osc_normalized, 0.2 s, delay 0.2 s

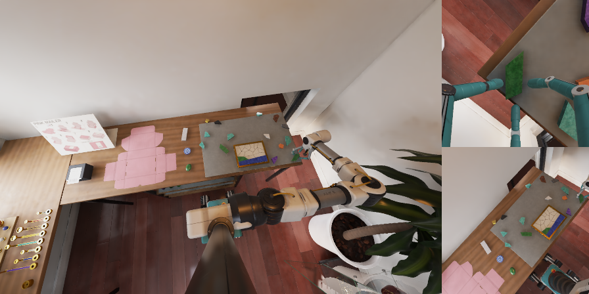R 334 -674 898, 0 0 -100, 97 22 0, 46, tips 0 -29 200, 25 15 199, -25 15 199. Base. Camera 34 -23 1969, 40 -6 -92, -17 -99 -1

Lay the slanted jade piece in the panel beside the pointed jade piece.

[-0.001, 0.002, -0.028, 0.000, 0.000, 0.000, 0.65, 0.000, 0.012, 0.005, -0.004, 0.000, 0.005, -0.002, 0.000, 0.005, 0.000, 0.000, 0.000]
